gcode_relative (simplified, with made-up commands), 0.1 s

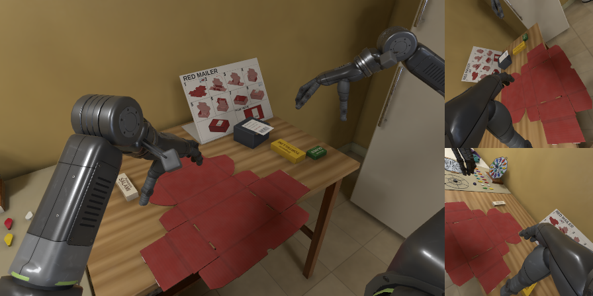R 450 -241 1158, 3 19 -98, 81 57 14, 96, tips 15 -13 123, 21 106 124, 4 108 125, -12 109 120, -28 105 102. L 443 198 1123, 13 6 -99, -36 93 0, 96, tips 15 29 113, 21 -122 114, 4 -123 115, -13 -123 111, -28 -118 91. Base. Camera 31 328 1496, 70 -43 -57, -53 -85 -2

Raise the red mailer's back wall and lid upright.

T1 G91 G1 X0.0 Y0.1 Z-5.4
T2 G91 G1 X0.0 Y0.1 Z-5.5
